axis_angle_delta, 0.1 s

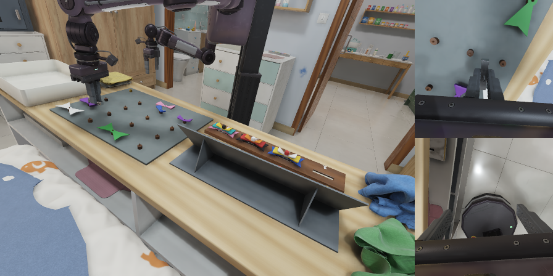R 442 -111 835, 0 0 -100, -26 -96 0, 110. L 524 457 859, 0 0 -100, 33 94 0, 11. Base. Camera 184 1130 1157, -9 -84 -53, -99 3 12

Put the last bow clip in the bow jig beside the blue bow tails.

right position: 0.0 0.1 0.0; rotation: -0.65 -0.76 0.01 0.1
left position: -5.3 1.0 0.1; rotation: -0.05 0.02 -1.00 1.5; gripper: 0.7
base: 0.0 0.0 0.0
